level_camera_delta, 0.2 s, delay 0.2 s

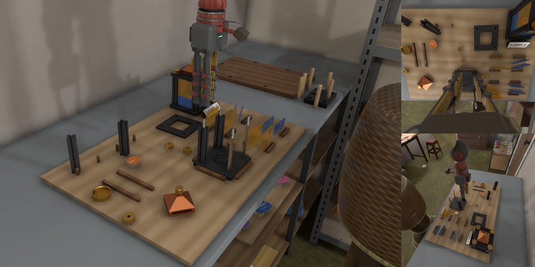R 31 361 821, -1 100 -1, 51 1 86, 31. Camera 546, 2 50 87, 100 -5 0

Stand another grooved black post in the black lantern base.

R392504488500485500500
